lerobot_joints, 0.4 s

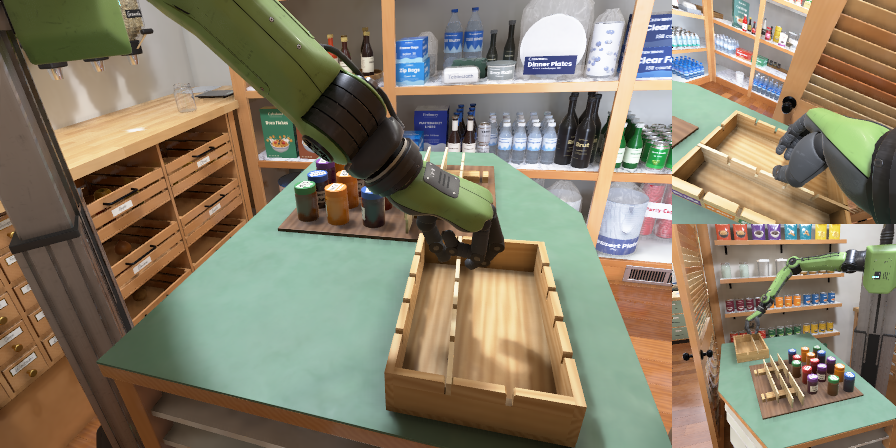R joints -53 93 71 0 137, 386 -667 1018, 22 14 -97, 69 -73 5, 16, tips 15 31 124, 23 62 125, 6 63 126, -10 40 66. Torso joints 870. Base. Camera 71 -988 1293, 39 80 -46, 88 -47 -8
{"j1.pos": -52.6, "j2.pos": 92.6, "j3.pos": 71.1, "j4.pos": 0.0, "j5.pos": 137.4, "grip.pos": 17, "thumb_x.pos": 15.5, "thumb_y.pos": 31.3, "thumb_z.pos": 124.1, "index_x.pos": 23.5, "index_y.pos": 62.3, "index_z.pos": 125.1, "middle_x.pos": 6.5, "middle_y.pos": 62.9, "middle_z.pos": 125.6, "ring_x.pos": -10.2, "ring_y.pos": 40.3, "ring_z.pos": 65.5, "t1.pos": 870.2, "forward.pos": 0.0, "left.pos": 0.0, "turn_left.pos": 0.0}

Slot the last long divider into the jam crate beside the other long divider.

{"j1.pos": -47.7, "j2.pos": 89.1, "j3.pos": 73.4, "j4.pos": -2.0, "j5.pos": 133.2, "grip.pos": 17, "thumb_x.pos": 15.4, "thumb_y.pos": 31.3, "thumb_z.pos": 124.1, "index_x.pos": 23.4, "index_y.pos": 62.2, "index_z.pos": 125.1, "middle_x.pos": 6.4, "middle_y.pos": 63.0, "middle_z.pos": 125.6, "ring_x.pos": -10.2, "ring_y.pos": 40.3, "ring_z.pos": 65.6, "t1.pos": 870.0, "forward.pos": 0.0, "left.pos": 0.0, "turn_left.pos": 0.0}
